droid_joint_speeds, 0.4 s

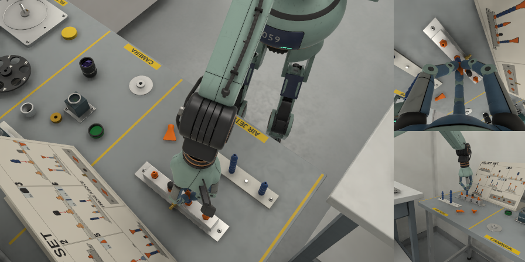R joints 3 48 63 -5 54 86, 664 -53 86, 15 -9 -99, 5 -99 9, 7, tips 0 -10 145, 11 5 145, -11 6 145. Torso joints 289. Camera 920 58 842, -46 -17 -87, -35 94 0

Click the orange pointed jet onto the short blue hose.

[0.00, -0.08, 0.04, 0.00, 0.04, 0.00, 1.00, 0.000, 0.000, 0.000, 0.000, 0.000, 0.000, 0.000, 0.000, 0.000, 0.000]
